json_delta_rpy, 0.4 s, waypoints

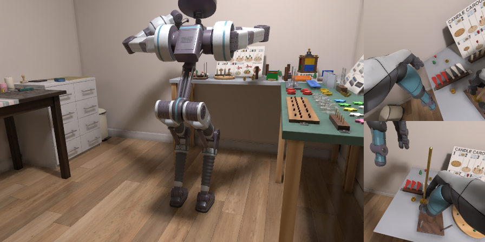R 622 164 975, 4 42 -91, 99 -10 -1, 9, tips 21 37 153, 24 76 155, 9 55 79. L 709 285 1093, 0 0 -100, -100 0 0, 119, tips 22 14 152, 30 -130 154, 6 -130 154. Base. Camera -1533 -490 1032, 91 33 -26, 33 -94 -2

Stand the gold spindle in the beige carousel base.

{"right": {"position": {"x": 19.8, "y": -99.8, "z": 0.7}, "rotation": {"roll": 0.7, "pitch": 0.3, "yaw": 9.9}, "grip": 0.00, "thumb": {"thumb_x": 1.6, "thumb_y": 15.8, "thumb_z": -4.9}, "index": {"index_x": 2.0, "index_y": -15.7, "index_z": -4.9}, "middle": {"middle_x": 0.0, "middle_y": 0.5, "middle_z": -0.1}}, "left": {"position": {"x": 0.0, "y": -0.4, "z": -0.3}, "rotation": {"roll": 0.1, "pitch": 0.1, "yaw": 0.0}}}
